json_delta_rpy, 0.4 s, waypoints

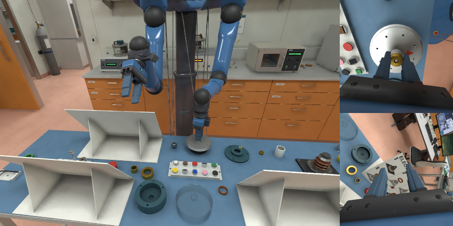R 586 -352 388, 77 -20 -61, 47 -46 75, 44. L 470 -57 82, 0 0 -100, -86 50 0, 27. Base. Camera 1147 -290 647, -85 11 -51, 15 99 -3

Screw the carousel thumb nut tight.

{"right": {"position": {"x": 0.2, "y": 0.0, "z": -0.1}}, "left": {"position": {"x": 0.1, "y": -0.1, "z": 0.7}, "rotation": {"roll": 0.0, "pitch": 0.0, "yaw": -17.2}, "grip": 0.22}, "base": {"forward": 0.0, "left": 0.1, "turn_left": 0.0}}
